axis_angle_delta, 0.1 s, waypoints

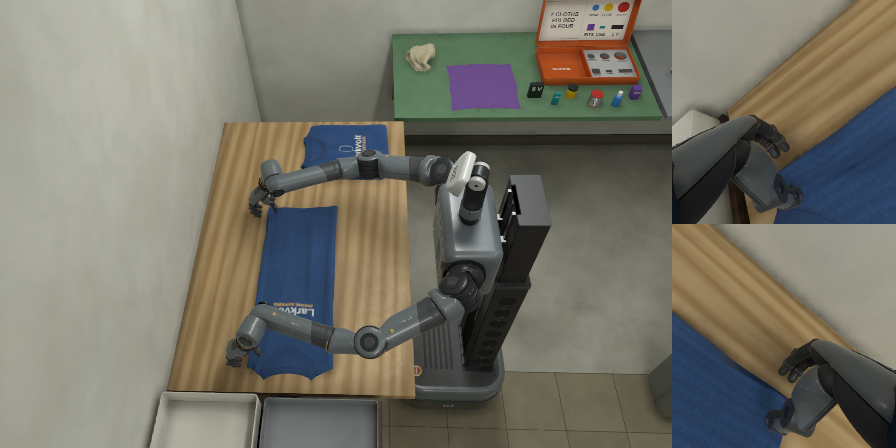R 740 -286 38, -28 0 -96, 96 1 -28, 52, tips 17 12 123, 27 81 124, 6 81 125, -16 81 121. L 737 295 38, -28 0 -96, -96 0 28, 52, tips 17 -12 124, 27 -80 125, 6 -81 124, -16 -80 121. Base. Camera 347 994 1758, 6 -58 -81, -100 -3 -5

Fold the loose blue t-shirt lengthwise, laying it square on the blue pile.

right position: 0.5 0.0 0.2; rotation: -0.58 0.81 -0.02 0.3; gripper: 5.2; thumb: 0.0 0.0 0.0; index: 0.0 0.0 0.0; middle: 0.0 0.0 0.0; ring: 0.0 0.0 0.0
left position: 0.4 -0.1 0.2; gripper: 5.2; thumb: 0.0 0.1 0.0; index: -0.1 0.0 0.1; middle: 0.0 0.1 0.0; ring: 0.0 0.0 0.0
base: 0.0 0.0 0.0
